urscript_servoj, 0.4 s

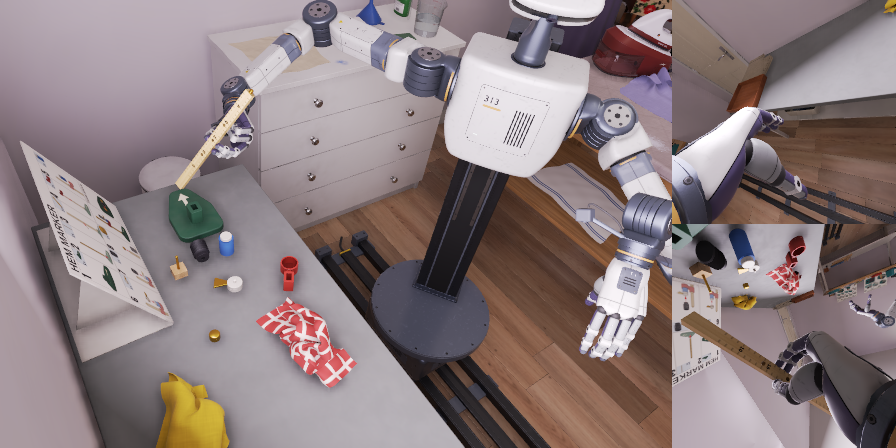R joints 85 110 -105 94 20 45 -61, 470 -595 273, 94 -11 32, 26 86 -45, 16, tips 15 30 124, 24 61 125, 6 61 125, -10 43 56, -22 42 51. L joints 54 42 -29 112 46 -102 37, 570 256 244, 0 0 -100, -100 0 0, 96, tips 15 12 123, 21 -106 124, 4 -106 125, -13 -107 122, -28 -104 102. Torso joints 695. Base. Camera 1274 -51 991, -68 -20 -70, -37 92 10
servoj([1.4808, 1.9155, -1.8298, 1.6402, 0.3565, 0.7767, -1.0678]) # right
rq_move(214) # right
set_thumb([0.015, 0.030, 0.124]) # right
set_index([0.024, 0.061, 0.125]) # right
set_middle([0.006, 0.061, 0.125]) # right
set_ring([-0.010, 0.043, 0.056]) # right
set_little([-0.022, 0.042, 0.051]) # right
servoj([0.9419, 0.7401, -0.5036, 1.9514, 0.8071, -1.7830, 0.6372]) # left
rq_move(0) # left
set_thumb([0.015, 0.012, 0.123]) # left
set_index([0.021, -0.106, 0.124]) # left
set_middle([0.004, -0.106, 0.125]) # left
set_ring([-0.013, -0.107, 0.122]) # left
set_little([-0.028, -0.104, 0.102]) # left
set_torso([0.695])
set_base([0.000, 0.000, 0.0000])

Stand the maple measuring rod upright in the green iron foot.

servoj([1.5238, 1.9289, -1.8882, 1.6881, 0.5670, 0.6136, -1.0050]) # right
rq_move(253) # right
set_thumb([0.016, 0.041, 0.121]) # right
set_index([0.023, 0.056, 0.124]) # right
set_middle([0.006, 0.054, 0.122]) # right
set_ring([-0.010, 0.043, 0.055]) # right
set_little([-0.021, 0.041, 0.052]) # right
set_base([0.000, 0.000, -0.0001])
